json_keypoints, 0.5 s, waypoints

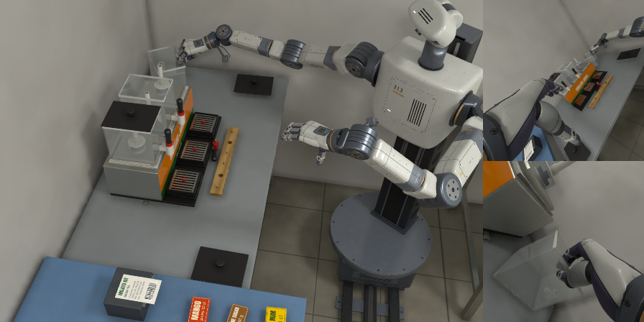R 266 -965 149, 27 -56 -78, 86 -22 45, 0, tips 15 39 124, 23 54 124, 8 53 125, -10 40 63, -21 40 57. L 573 -88 458, 0 -36 -93, 0 93 -36, 96, tips 15 12 123, 21 -106 124, 4 -106 125, -13 -107 122, -28 -104 102. Base. Camera 1476 496 1527, -50 -46 -73, -68 73 1
{"right": {"points": [232.8, -898.5, 243.4, 256.9, -963.3, 144.8, 274.1, -967.6, 153.8], "thumb": [14.9, 39.1, 123.7], "index": [23.3, 53.5, 124.0], "middle": [7.6, 53.2, 125.2], "ring": [-9.6, 40.1, 63.2], "little": [-21.0, 39.6, 56.8]}, "left": {"points": [573.0, -44.8, 569.9, 572.8, -33.9, 437.1, 573.3, -142.1, 478.8], "thumb": [15.0, 12.0, 123.1], "index": [21.1, -105.7, 124.2], "middle": [4.0, -106.2, 125.3], "ring": [-12.6, -106.9, 121.5], "little": [-28.1, -104.4, 102.2]}, "base": [0.0, 0.0, 0.000]}

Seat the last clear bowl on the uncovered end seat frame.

{"right": {"points": [231.9, -897.9, 264.0, 256.3, -962.7, 165.5, 273.6, -967.0, 174.7], "thumb": [17.0, 58.4, 116.2], "index": [21.7, 46.2, 121.8], "middle": [5.7, 42.8, 119.8], "ring": [-9.5, 40.7, 58.0], "little": [-21.0, 40.3, 53.2]}, "left": {"points": [572.9, -44.7, 570.0, 572.7, -33.8, 437.2, 573.2, -142.0, 478.9]}, "base": [0.0, -0.1, 0.000]}
